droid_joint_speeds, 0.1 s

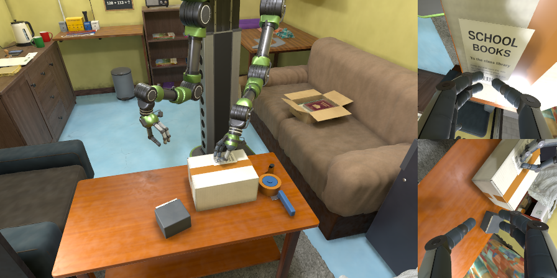R joints 56 5 111 -5 -111 -94, 371 -526 254, 51 28 -81, 63 52 58, 40, tips 0 -29 146, 12 28 147, -12 28 146. L joints -45 31 57 2 -49 -135, 490 -292 170, -25 -43 -87, 96 -21 -18, 14, tips 0 16 145, 12 -15 146, -12 -14 146. Torso joints 549. Base. Camera 1362 -711 956, -75 32 -58, 40 92 -2

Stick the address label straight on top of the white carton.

[-0.01, 0.01, 0.01, -0.02, -0.04, 0.03, 0.68, 0.000, 0.000, 0.000, 0.000, 0.000, 0.000, 0.000, 0.000, 0.000, 0.11, -0.14, 0.22, 0.09, -0.08, -0.14, 0.83, 0.000, 0.000, 0.000, 0.000, 0.000, 0.000, 0.000, 0.000, 0.000, 0.000, 0.001, 0.000, -0.01]
